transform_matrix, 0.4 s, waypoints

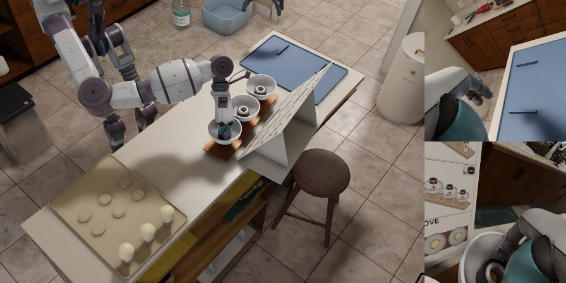R 783 91 89, -1 0 -100, 79 -62 -1, 26, tips 22 26 153, 23 91 154, 9 55 79. L 383 613 194, 0 0 -100, -71 -71 0, 119, tips 22 22 148, 30 -138 149, 6 -138 150. Camera 1557 -551 1267, -50 38 -78, 60 80 0
right matrix: 0.618 0.786 -0.006 0.783 0.786 -0.618 0.003 0.091 -0.001 -0.007 -1.000 0.089; gripper: 0.026; thumb: 0.022 0.026 0.153; index: 0.023 0.091 0.154; middle: 0.009 0.055 0.079
left matrix: 0.709 -0.705 0.002 0.383 -0.705 -0.709 -0.001 0.613 0.002 -0.001 -1.000 0.194; gripper: 0.119; thumb: 0.022 0.022 0.148; index: 0.030 -0.138 0.149; middle: 0.006 -0.138 0.150

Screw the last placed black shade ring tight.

right matrix: 0.622 0.783 -0.005 0.782 0.783 -0.622 0.005 0.091 0.001 -0.007 -1.000 0.089; gripper: 0.027; thumb: 0.022 0.025 0.153; index: 0.023 0.092 0.154
left matrix: 0.709 -0.705 0.002 0.382 -0.705 -0.709 0.000 0.613 0.002 -0.001 -1.000 0.195; thumb: 0.021 0.022 0.147
